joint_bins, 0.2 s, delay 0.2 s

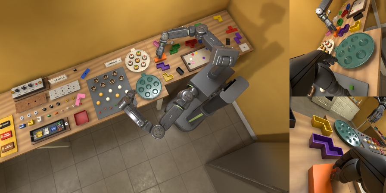R joints 84 19 -94 71 122 -68 -71, 513 11 868, -1 -1 -100, -42 91 0, 8, tips 13 29 106, 17 50 106, 4 50 106, -7 27 56, -16 28 53. L joints 104 104 -95 101 121 -82 -63, 353 470 972, 0 0 -100, -50 87 0, 81, tips 13 10 103, 18 -89 104, 3 -90 105, -11 -90 102, -24 -88 86. Torso joints 656. Base. Camera -2 586 2175, 24 -15 -96, -66 -75 -5

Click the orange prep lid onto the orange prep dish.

128 128 128 128 128 128 128 0 128 129 126 128 126 127 129 127 127 128 128 128 128 128 128 128 128 128 128 128 128 128 255 128 128 128 128 128 128 128 128 128 128 128 128 128 128 128 128 128 128 128
